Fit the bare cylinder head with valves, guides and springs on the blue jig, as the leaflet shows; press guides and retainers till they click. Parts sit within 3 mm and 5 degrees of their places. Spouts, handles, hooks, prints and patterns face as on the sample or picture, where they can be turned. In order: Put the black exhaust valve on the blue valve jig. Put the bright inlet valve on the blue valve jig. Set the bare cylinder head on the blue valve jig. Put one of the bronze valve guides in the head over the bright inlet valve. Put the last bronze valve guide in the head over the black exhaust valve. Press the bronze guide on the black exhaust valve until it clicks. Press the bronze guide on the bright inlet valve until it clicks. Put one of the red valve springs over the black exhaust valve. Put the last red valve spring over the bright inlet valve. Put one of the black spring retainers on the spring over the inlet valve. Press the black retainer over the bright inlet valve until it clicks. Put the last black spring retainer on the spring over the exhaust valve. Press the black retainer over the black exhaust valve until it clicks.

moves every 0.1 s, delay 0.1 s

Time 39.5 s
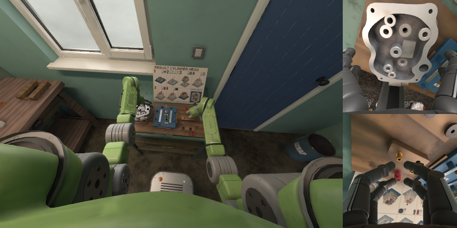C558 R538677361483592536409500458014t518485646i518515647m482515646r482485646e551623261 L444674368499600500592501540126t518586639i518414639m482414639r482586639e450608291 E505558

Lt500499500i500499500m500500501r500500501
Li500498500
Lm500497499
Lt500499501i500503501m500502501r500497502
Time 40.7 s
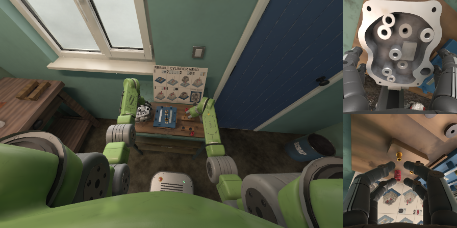C558 R538677361483592536409500458014t518485646i518515647m482515646r482485646e551623261 L444676368499600500592501540126t518578644i518424645m482425646r482575646e450609291 E505558

Lt500497502i500504501m500505501r500493501
Lt500496501i500506500m500505500r500498500
Lt500495501m500505500
Lt500495500i500505500m500504500
Lt500495500i500505500m500499500r500500501
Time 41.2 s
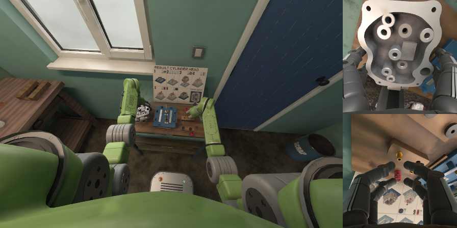C558 R538677361483592536409500458014t518485646i518515647m482515646r482485646e551623261 L444676368499600500592501540122t518571647i518433647m482432647r482571646e450609291 E505558

Lt500496500i500505500
Lt500496500i500505500
L500499499t500497500i500505500
Lt500497500i500505500
Lt500497500i500499500
Li500499500
Lt500498500r500499500
hold
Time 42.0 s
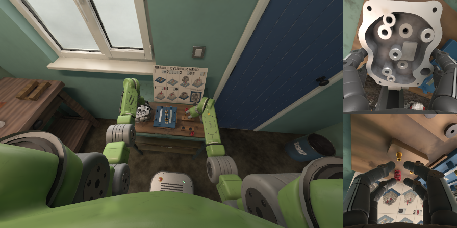C558 R538677361483592536409500458014t518485646i518515647m482515646r482485646e551623261 L444676368499600500592501540108t518562647i518437646m482430647r482573646e450609291 E505558

Lt500499500
Lt500499500
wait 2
Lt500501500
Lt500489502i500523502m500523504r500476505
Lt500472501i500547498m500548502r500451504
Lt500459497i500563488m500566494r500432496
L500498499i500562488
L500490499m500563494
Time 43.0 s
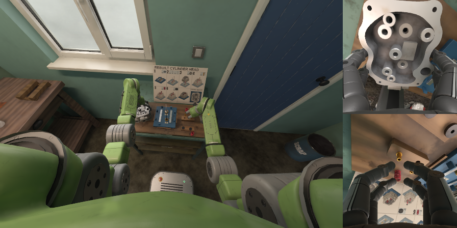C558 R538677361483592536409500458014t518485646i518515647m482515646r482485646e551623261 L444676368499600500592501540101t518558648i518441647m482435648r482569647e450609291 E505558

L500479499
Re500501501 L502465500501501499500r500434496e500483501
L506456499501503500500
L513448496501505500500
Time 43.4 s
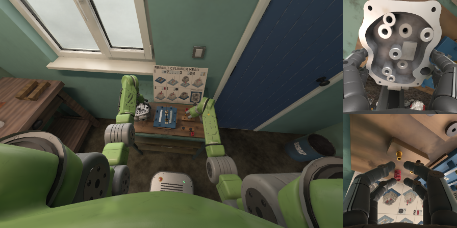C558 R538678360483592536409500458014t518485646i518515647m482515646r482485646e551624260 L444669367500600499592500539101t518558648i518441647m482435648r482569647e450607289 E505558

L521448495501507500500
L528452496501508500500
L534459494501509500500
L539469494501509500500
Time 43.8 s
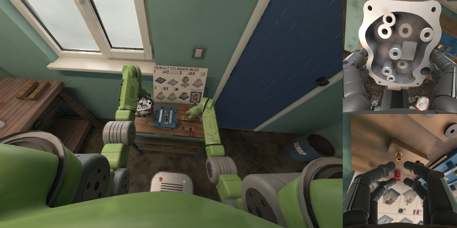C558 R538678361483592536409500458014t518485646i518515647m482515646r482485646e551624261 L452653366500600499595500530101t518558648i518441647m482435648r482569647e453599289 E505558

L544479493501509500500
L547488491501508500500
L548491490501507500500
L545494490501506500500
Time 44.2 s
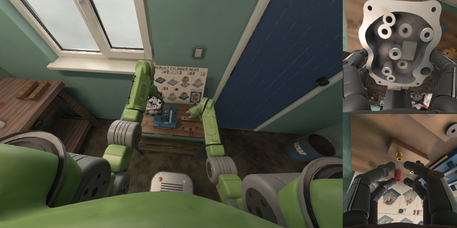C558 R538678361483592536409500458014t518485646i518515647m482515646r482485646e551624260 L472646362500600500599500516101t518558648i518441647m482435648r482569647e459596287 E505558

L542493491501506500500
L532494493500505500500
L520494495501503499500
L509494497501501499500
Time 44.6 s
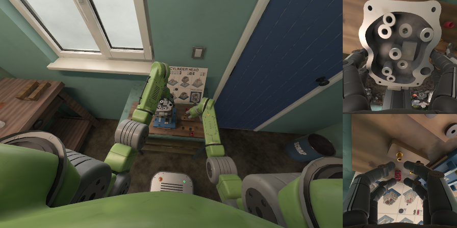C558 R538678361483592536409500458014t518485646i518515647m482515646r482485646e550624261 L488646360499600499600501508101t518558648i518441647m482435648r482569647e465596287 E505558

hold
hold
hold
L500494498
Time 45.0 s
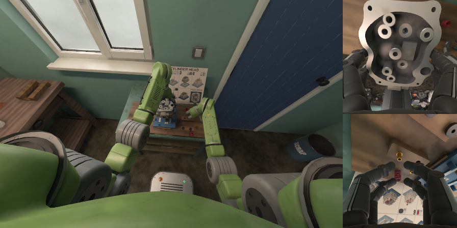C558 R538678361483592536409500458014t518485646i518515647m482515646r482485646e551624260 L490646360500600499600500507101t518558648i518441647m482435648r482569647e466596287 E505558

hold
hold
L500494498
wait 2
L500500497503500501500
L500506497504500501500
